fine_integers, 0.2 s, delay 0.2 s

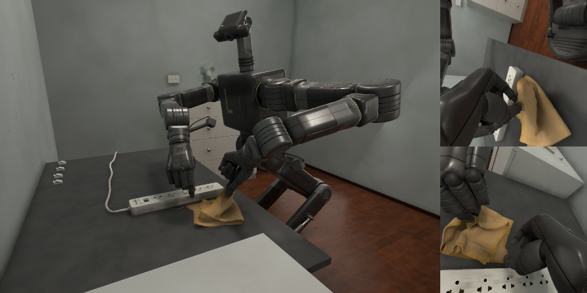R 433 318 804, -14 8 -99, 41 91 2, 10, tips 15 29 124, 15 65 125, 6 44 74, -10 40 66, -22 39 60. L 350 377 812, 46 -21 -86, 39 92 -2, 0, tips 15 -39 124, 17 -53 125, 7 -45 62, -11 -43 56, -22 -42 51. Camera 676 953 1118, -45 -85 -26, -89 46 0
43275,31810,80369,-6196,-29246,-791,1049,1525,2875,12440,1540,6472,12529,616,4376,7426,-994,3995,6601,-2160,3924,5961,34993,37666,81205,5088,25754,-1641,0,1543,-3887,12365,1687,-5293,12515,652,-4510,6247,-1054,-4260,5590,-2191,-4181,5112

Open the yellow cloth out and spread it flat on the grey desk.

42692,32585,77857,-6239,-29244,-823,1070,1533,2805,12429,1515,6503,12503,610,4357,7414,-998,3997,6606,-2139,3924,5971,34702,38305,81072,5086,25757,-1639,0,1821,-6587,11103,2149,-2593,11087,651,-4507,6278,-1061,-4244,5587,-2140,-4173,5132
